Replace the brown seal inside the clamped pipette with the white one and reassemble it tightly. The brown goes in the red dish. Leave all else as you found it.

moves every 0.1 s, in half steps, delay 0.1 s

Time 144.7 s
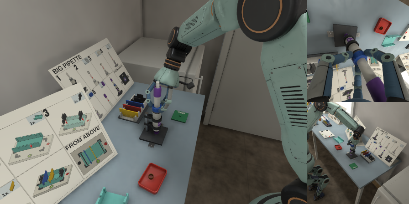C538 R501608382464589471431454444033t500478645i524512646m478512646e551508326

R500498491498610499500
R498498490500608500500i478492490
R496498489500602500500
R495500491499596497500
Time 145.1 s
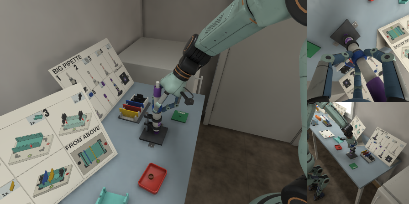C538 R502608381455589507412454512033t500477645i524511646m478512645e556500309

R494500493499582497500i478494491m518493492
R494500495500564500500
R494500495500552500500
R494500495499550497500
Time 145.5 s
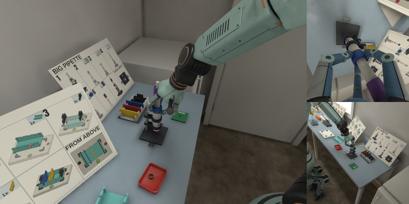C538 R501607380466589530433454558033t500477645i524512646m478512646e558498301

R493498497499550497500
R494498499501550498500
R494500499501550498500
R494500499500550500500
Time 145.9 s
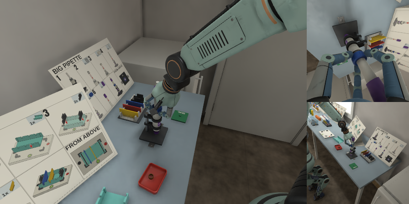C538 R500607379479589541459454579033t500478645i523513646m478512646e557498301

R493498501500552500500
R491498500501568498500
R488498501501590498500
R487498505500604500500
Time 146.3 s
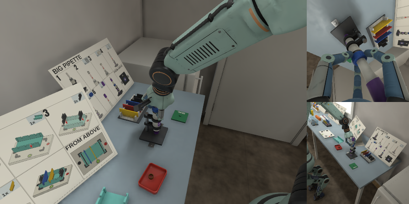C538 R500607379500589545500455589033t500478645i523513646m478512646e551501305

R487498505500608500500i479492490m520494491
R488498508501610498500
R490500508501612498500
R493498510500612500500
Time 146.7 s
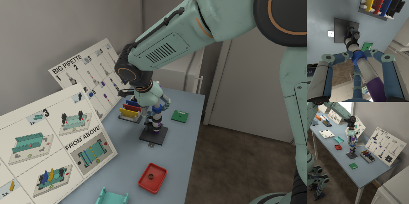C538 R498608379534589531565455561033t500478645i523513646m477512646e536511315

R494498513500612500500
R497498512501596498500
R498498508501574498500
R499498506500544500500
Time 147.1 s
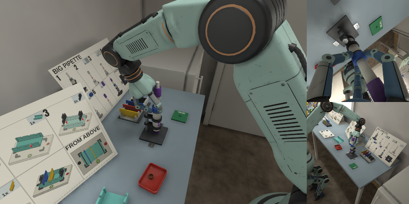C538 R498608381546589502589454505033t500478645i523513646m477512646e530519325

R498498504498518499500
R499498502
R499498502500500500500
hold
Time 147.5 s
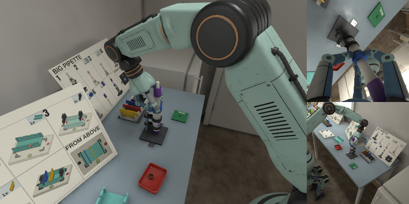C538 R498608381545589493588454487033t500479645i523513646m477513646e529522329

Rt500510495i480491491m519492491
R499498502500498500500t500505498i490496497m510497497
R500498500500496500500t500499500i500500501m500500501
R500498500500482500500t500498500i502501500m498501500
R499498497500460500500t500496500i503502500m497502500
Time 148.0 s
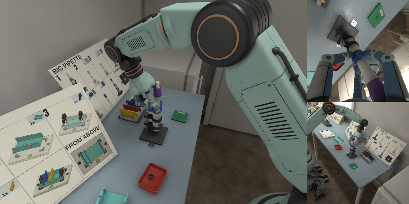C538 R498608381546589494588454489036t500477645i524514647m476513647e529521328

R501500494500434500500t500490500i507504499m494505499
R504500491500408500500t500490501i507504500m494506500
R505500489500394500500i504502500
R507498490500392500500m499501501
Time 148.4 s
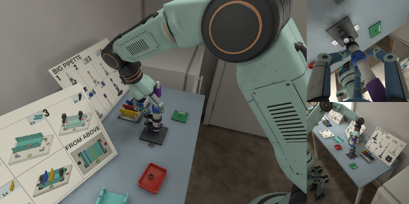C538 R498608381543589515583454530049t500469646i529517646m471516646e532515321

R508498493499392502500t500498500
R509500495499390502500m501499500
R510500498500394500500t500499500
R509500500500396500500
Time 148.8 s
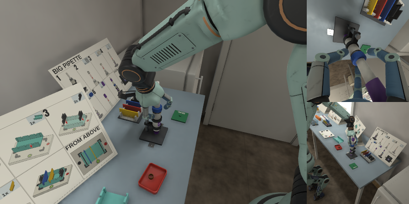C538 R499608379513589544525455586054t500465646i531517646m470518647e549502306

R509498500500410500500
R506498501499428502500
R504500502499444502500
R503502503500448500500
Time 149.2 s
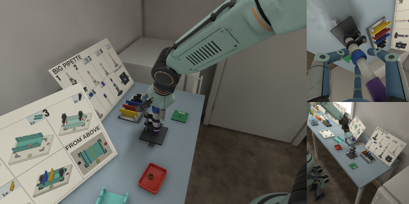C538 R500607379485589543471454584054t500465646i531517646m470517646e557499301

R504500502498448499500
R503498503500448500500
R503500503500450500500
R501502503500450500500
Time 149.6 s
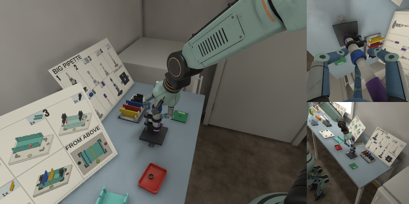C538 R501607380471589535442454567054t500465646i531517646m470517646e558498301

R500500504499448502500
R502498505501440503500
R501498507502424501500
R500500509502412501500
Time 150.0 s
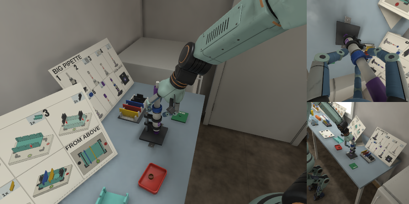C538 R501607380459589519419454537054t500465646i531517646m470517646e557500307

R499502511502402501500
R499500511500394500500
R498500510500388500500
R496502509500388500500
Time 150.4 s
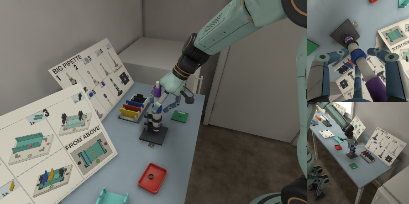C538 R501607382457589486416455471054t500465646i531517646m470517646e552506323

R493502506500390500500
R491500505500388500500
R491500505499392502500
R490502502499396502500t500505500i495498500m505497500
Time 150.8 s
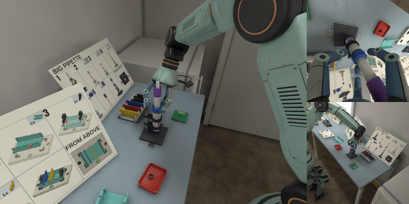C538 R500607382482589458466455418054t500465646i531517646m470517646e543518338

R492502498500414500500t500511500i490495500m510494500
R493500497500438500500t500511500i490494500m510494500
R496500498500468500500t500511500i490494500m510494500
R499500502500490500500t500499500i497498499m502499499
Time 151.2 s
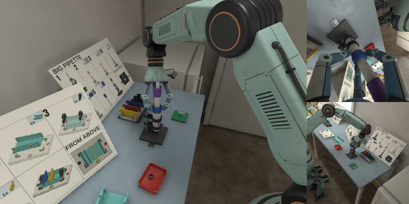C538 R499608382508589455516454413037t500475646i525515647m477512647e537524340

Rt500502498i491494496m508497496
R500502500t500508495i484490491m516493491
R500502500502504501500t500513494i479487489m521490489
R501500503502524501500
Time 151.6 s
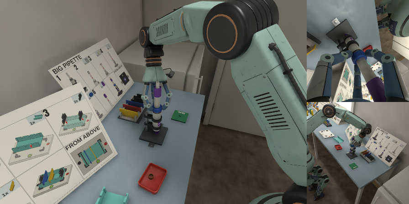C538 R499608382509589455518454413034t500477645i524514647m477511646e537523340

R504498502500548500500i480489490
R508498502500578500500t500510496
R511498501500600500500i479490490m518490491
R510498498499610502500
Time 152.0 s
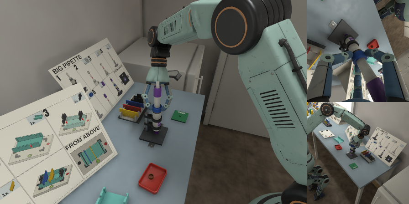C538 R500608382493589455487455412034t500478645i524513647m478512646e541519339

R508498497499612502500
R507498494500612500500t500508497i482492492m515492493
R505498494498612499500t500510496i480491491m517490492
R502498490498612499500t500509497i482493492m515492493
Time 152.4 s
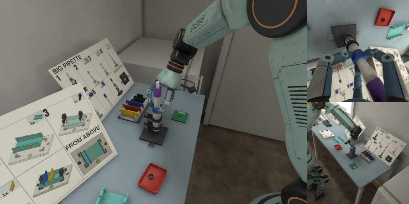C538 R501608382459589479421454459034t500477645i524513647m478511646e552506322

R501498489500610500500t500511496i479492491m516491492
R498498490500604500500t500512495i479492490m517491491
R498500490498596499500
R497500492498582499500t500511496i481493492m516493493
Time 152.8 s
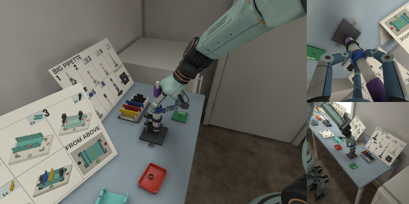C538 R501608381457589515416454528034t500476645i524513646m478510646e557499306

R496500494498564499500t500508497i484494493m514493494
R495500496498552499500t500510496i482492492m517492493
R495500496500550500500t500512495i480491490m519491491
R495500496500550500500
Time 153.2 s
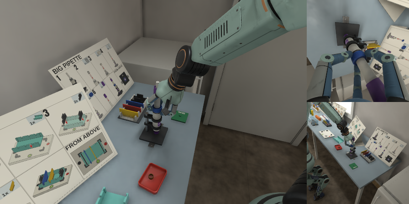C538 R501608380469589533438455564034t500477645i523514646m478511646e558498301

R495500497500550500500
R495500497501552498500t500511495
R495500497501552498500
R494498499500552500500
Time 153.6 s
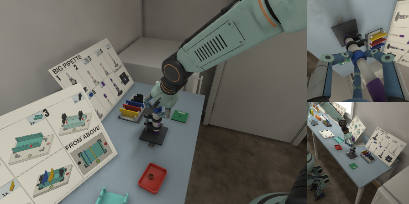C538 R500608379483589542466454582034t500477645i523514646m477511646e556499301

R491498500500568500500
R489498499500590500500
R488500501502604501500
R487500505503612499500
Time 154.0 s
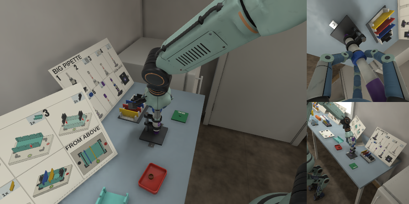C538 R499608379508589544516455588034t500477645i523514646m477511646e547503307

R489498506501612498500
R490498508500612500500i482490491
R491500509500610500500
R493500510500612500500
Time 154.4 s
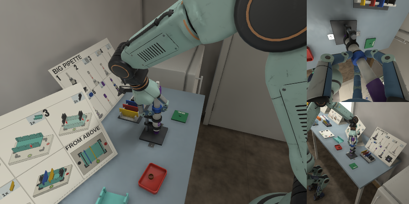C538 R498608380539589523576455546034t500477645i523514646m477511646e533514319

R495498511500596500500
R496498509498574499500
R497498505498546499500
hold
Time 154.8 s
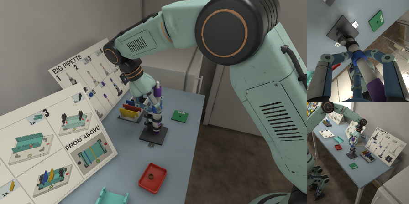C538 R498608381545589495589455491034t500478644i523514646m477512646e529521328

R497498501501504498500
hold
Rt500510496
Rt500505498i491495496m509495496
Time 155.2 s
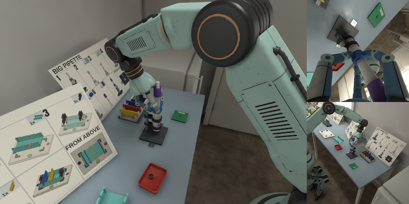C538 R498608381545589493588454487034t500478644i523514646m477512646e529522329

R497498501500496500500t500499500i500500501m500500501
R497498501500482500500t500497500i502501500m498501500
R499498497498462499500t500495500i503502500m497502500
R501500494498434499500t500492501i506503499m494504499
R504500491500408500500t500492502m494505500
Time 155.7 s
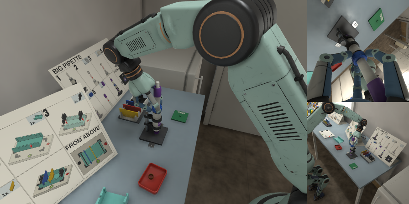C538 R498608381546589503589454506041t500474645i526516646m474513646e530518324

R505498489500394500500t500493502i504501500m496504500
R506498492500392500500
R507500494500392500500
R511500496500390500500t500499500
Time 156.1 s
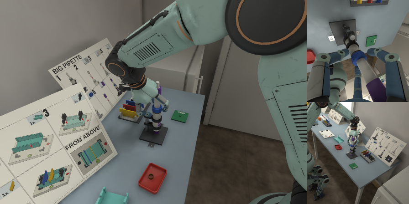C538 R498608380530589535558454568053t500466647i531518646m469518646e541507311

R511500496499392502500t500499500
R510500498499396502500
R509498500500408500500
R506498501500428500500
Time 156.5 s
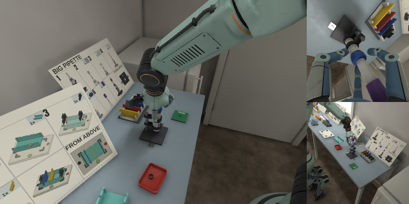C538 R500608379496589545491454589054t500465647i531517646m469518646e555499302

R504500502500444500500
R503502503498450499500
R503500503498450499500
R503500503499448502500
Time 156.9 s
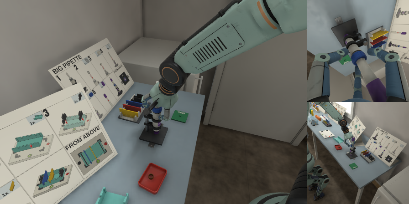C538 R500608379478589539455455577054t500465647i531517646m469518646e558498301

R503500503499448502500
R501500503500450500500
R501498503502448501500
R502498505501440503500
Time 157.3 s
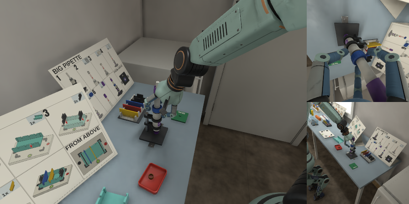C538 R501608380465589529430455555054t500465647i531517646m469518646e558499303

R501500507499426502500
R500500509502414501500
R499500511502402501500
R499500511502392501500
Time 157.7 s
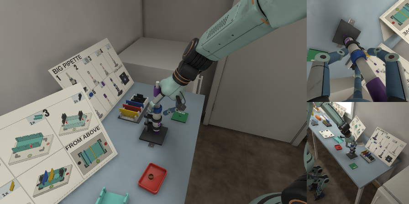C538 R501608381454589504411454508054t500465647i531517646m469518646e555502314

R498502510502390501500
R496502509500390500500
R492500507500390500500
R491502505500388500500
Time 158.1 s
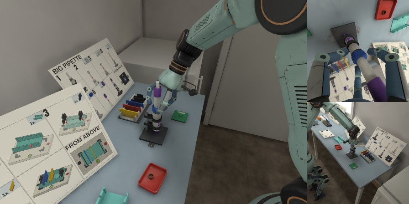C538 R501608382466589469435454440054t500465647i531517646m469518646e548512332

R490502502500390500500
R490500502500396500500t500506500i495497500m505497500
R491500500500412500500t500512500i490494500m510494500
R494500499500438500500t500512500i490494500m510494500
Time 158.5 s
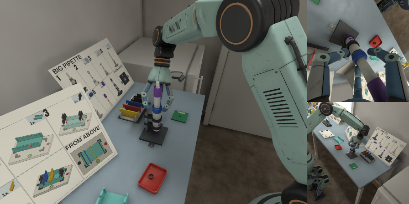C538 R500608383500589454499454411049t500468647i529516646m471517646e539522340

R496500498500468500500t500512500i490494500m510494500
Rt500505500i501501500m501500500
Rt500503498i494497497m505498498
Rt500508495i486491493m513494494
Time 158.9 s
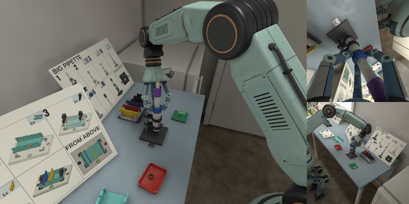C538 R499608383509589455518454413036t500478648i525515648m476513647e537524341

Rt500511494i481488491m517491492
Rm516492493
R502500501500512500500t500510496i483490492
R504500502500534500500
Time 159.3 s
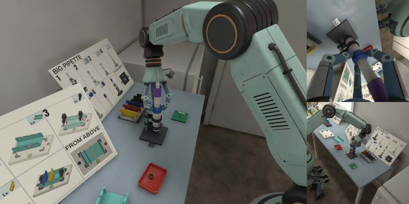C538 R499608382509589455517454413033t500479646i524514647m478512646e537523340

R506500501500562500500i482491493
R509498500500590500500i482492493
R510498498500606500500
R509500495500612500500
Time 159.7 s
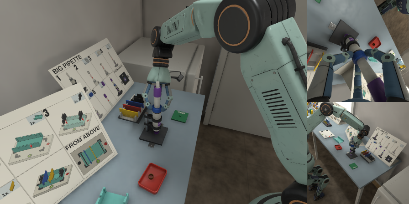C538 R500608382484589457469454417033t500479646i525513647m478512646e545515336

R508500493500608500500t500511496i480491492m515492493
R504498491500608500500t500513495i478490491m517491492
R502498490500610500500t500514494i476490490m519491491
R501500489500610500500t500516493i475490489m520491490
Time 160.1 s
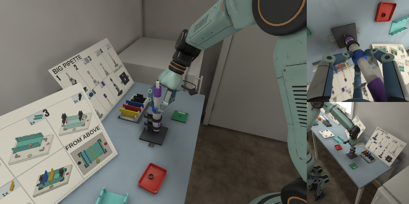C538 R501608382457589484417454468033t500478646i525513647m479511646e553504320

R496500489498606499500
R493500490498598499500
R493500490500588500500
R493500492501572498500
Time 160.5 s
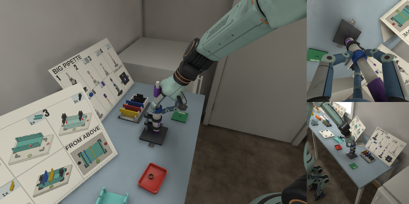C538 R502608380458589519419454536033t500478646i524513647m478511646e558499305

R491500496499556497500
R493500497498550499500
R493500497500548500500
R492500498501548498500
